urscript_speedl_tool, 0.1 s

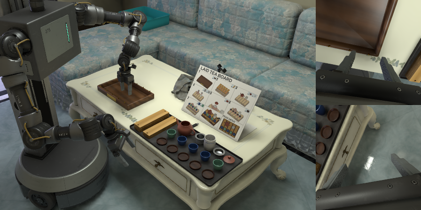R -132 958 1059, 49 87 -2, -20 9 -97, 110. L -193 938 1614, 0 100 0, 67 0 -74, 63. Base. Camera 1505, 0 54 84, 100 0 0

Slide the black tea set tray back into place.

speedl(in_tool([-0.001, -0.004, 0.001, 0.00, 0.00, 0.00]), a=5) # right
rq_move(0) # right
speedl(in_tool([0.010, 0.236, 0.027, 0.00, 0.00, 0.00]), a=5) # left
rq_move(133) # left
set_base([0.000, 0.000, 0.00])
